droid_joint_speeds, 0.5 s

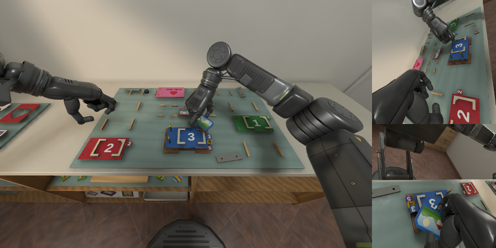R joints 99 20 -72 73 114 -101 -75, 512 -57 68, 3 -10 -99, -69 72 -9, 31, tips 15 15 108, 16 78 108, 6 45 64, -10 41 58, -22 41 53. L joints 115 74 -80 115 108 -72 -7, 457 263 146, 0 0 -100, -64 77 0, 18, tips 17 -24 106, 17 -70 107, 7 -43 74, -9 -40 66, -21 -39 60. Torso joints 148. Base. Head 0 36. Camera 190 2 420, 66 0 -75, 0 -100 0

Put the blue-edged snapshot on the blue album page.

[0.28, -0.25, -0.51, 0.00, 0.32, -0.15, -0.94, 0.83, 0.000, 0.000, 0.000, 0.000, 0.000, 0.000, 0.000, 0.000, 0.000, 0.000, 0.000, 0.000, 0.000, 0.000, 0.000, 0.00, 0.00, 0.00, 0.00, 0.00, 0.00, 0.00, 0.82, 0.000, 0.000, 0.000, 0.000, 0.000, 0.000, 0.000, 0.000, 0.000, 0.000, 0.000, 0.000, 0.000, 0.000, 0.000, 0.000, 0.000, 0.000, 0.000, 0.00, 0.00]
